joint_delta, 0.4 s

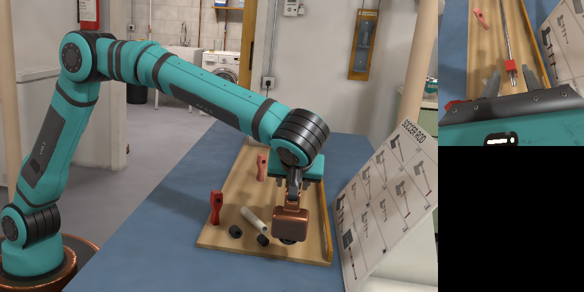R joints 18 24 80 44 96 65, 839 -89 920, -5 74 -67, 100 6 0, 46. Camera 880 -1003 1264, -22 93 -29, 97 25 6

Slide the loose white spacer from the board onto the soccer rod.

R498474491427493477500
